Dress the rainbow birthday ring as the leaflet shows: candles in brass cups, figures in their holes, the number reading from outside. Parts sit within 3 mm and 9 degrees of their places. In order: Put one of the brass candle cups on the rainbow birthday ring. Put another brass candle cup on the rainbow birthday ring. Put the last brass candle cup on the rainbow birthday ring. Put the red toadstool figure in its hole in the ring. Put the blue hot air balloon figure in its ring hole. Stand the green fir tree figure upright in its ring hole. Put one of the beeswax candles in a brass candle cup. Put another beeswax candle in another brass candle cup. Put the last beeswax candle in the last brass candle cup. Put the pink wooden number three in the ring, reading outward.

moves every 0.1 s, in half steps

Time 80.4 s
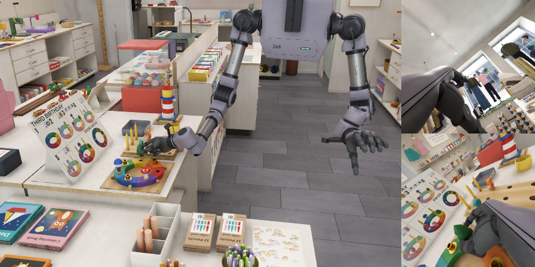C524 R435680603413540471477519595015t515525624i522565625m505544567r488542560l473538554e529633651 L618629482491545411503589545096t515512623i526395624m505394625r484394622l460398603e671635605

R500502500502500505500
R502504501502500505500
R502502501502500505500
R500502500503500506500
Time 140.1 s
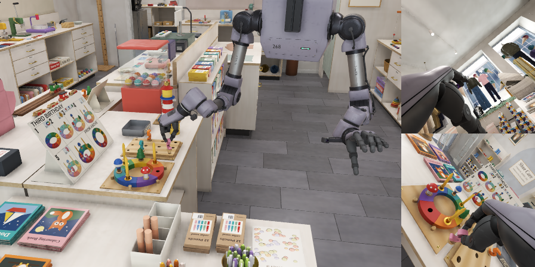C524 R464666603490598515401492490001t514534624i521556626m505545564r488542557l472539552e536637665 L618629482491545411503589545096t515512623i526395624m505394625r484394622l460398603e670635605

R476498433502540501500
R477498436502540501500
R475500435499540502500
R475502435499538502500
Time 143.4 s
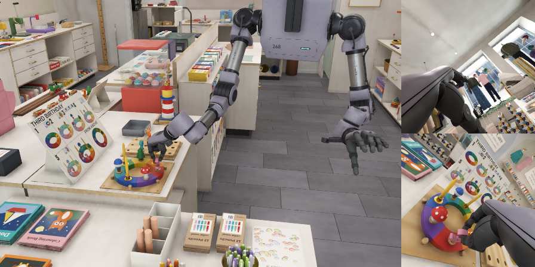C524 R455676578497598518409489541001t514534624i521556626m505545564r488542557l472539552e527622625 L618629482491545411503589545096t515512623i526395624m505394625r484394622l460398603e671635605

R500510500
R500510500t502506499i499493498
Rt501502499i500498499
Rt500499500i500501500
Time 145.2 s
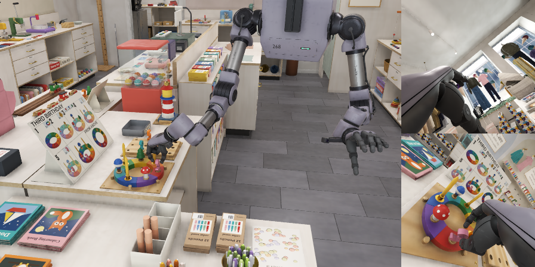C524 R455677578497598518409489541012t515527624i522566625m505543574r489540566l473537559e527622625 L618629482491545411503589545096t515512623i526395624m505394625r484394622l460398603e671635605

R501468494
R503450490498500499500
R506444489495500502500t500498500i500502500
R510446494484500505500t500495500i500505500
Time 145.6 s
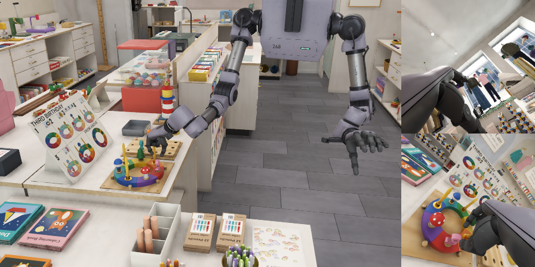C524 R455667576495599515410490541015t515526625i522567625m505543574r489540566l473537559e528622625 L618629482491545411503589545096t515512623i526395624m505394625r484394622l460398603e671635605

R517456502473498509500t500492500i501508500
R521466507468498510500t500490500i501510500
R521472507465498511500t500489500i501511500
R518474505463498510500t500488500i501511500
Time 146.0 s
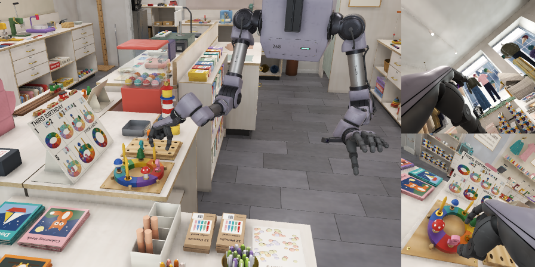C524 R459660576488599491410493542033t515514625i523580625m505543574r489540566l473537559e533629635 L618629482491545411503589545096t515512623i526395624m505394625r484394622l460398603e671635605

R520474506463498510500t500488500i501511500
R520476506465498511500t500489500i501511500
R520476506465498511500t500489500i501511500
R520476506465498511500
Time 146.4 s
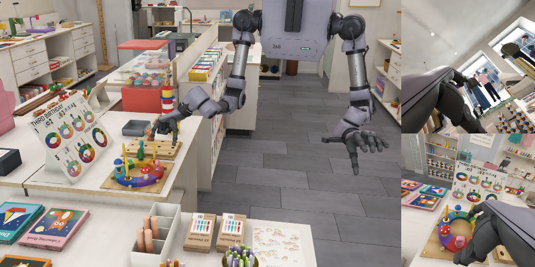C524 R463654576480592466409496542055t515499625i525594626m505543574r489540566l473537559e540634646 L618629482491545411503589545096t515512623i526395624m505394625r484394622l460398603e671635605

R518476505465498511500
R518478505466498509500
R515482506471498508500
R512484504476498508500
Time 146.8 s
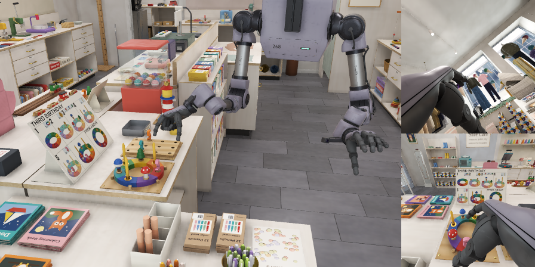C524 R466649577475580446409499542058t515497625i525596625m505543574r489540566l473537559e546637655 L618629482491545411503589545096t515512623i526395624m505394625r484394622l460398603e671635605

R508490502484500505500
R504494500492500503500
R503498499
hold
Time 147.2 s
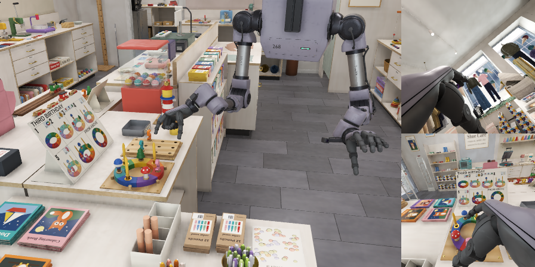C524 R467648577473577442409500541058t515497625i525596625m505543574r489540566l473537559e548637658 L618629482491545411503589545096t515512623i526395624m505394625r484394622l460398603e671635605

hold
hold
hold
hold
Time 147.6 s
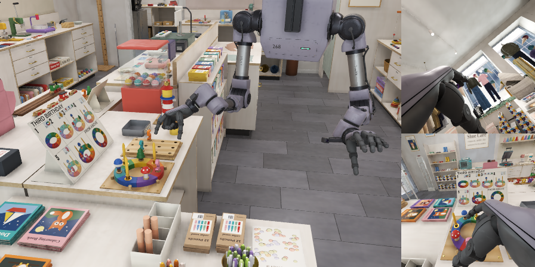C524 R467648577473577442409500541058t515497625i525596625m505543574r489540566l473537559e548637658 L618629482491545411503589545096t515512623i526395624m505394625r484394622l460398603e671635605

hold
hold
hold
hold
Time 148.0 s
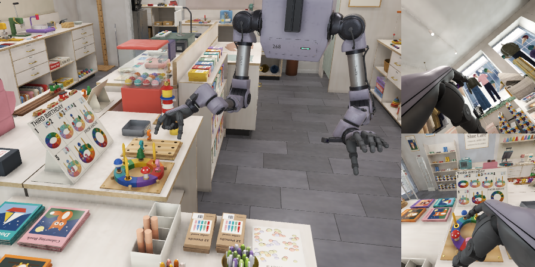C524 R467648577473577442409500541058t515497625i525596625m505543574r489540566l473537559e548637658 L618629482491545411503589545096t515512623i526395624m505394625r484394622l460398603e671635605

done
